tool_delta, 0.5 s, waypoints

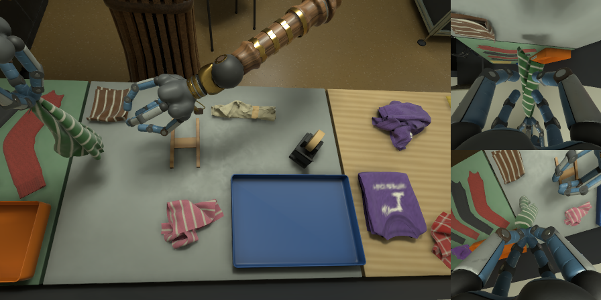R -365 422 275, 0 100 0, 42 0 -91, 0, tips 0 -9 179, 11 -1 178, 2 10 177, -8 2 179. L -207 604 336, -87 43 -25, 48 64 -60, 44, tips 0 31 179, 32 0 179, 0 -32 179, -32 0 179. Base. Camera 800, 6 93 37, 100 -7 0

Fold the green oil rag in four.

R500502500499501533500t500524483i467501475m497468476r534498473 L508488507496496497501i501500500m500499500r500500500
